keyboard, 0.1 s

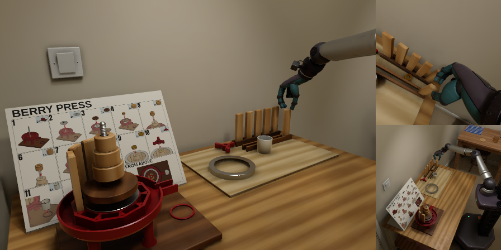R 397 249 1056, -1 100 0, -50 0 86, 27, tips 15 26 124, 24 67 125, 6 67 125, -10 40 66, -21 39 59. Base. Camera 402, -1 29 96, 100 3 0

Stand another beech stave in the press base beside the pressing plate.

> f4
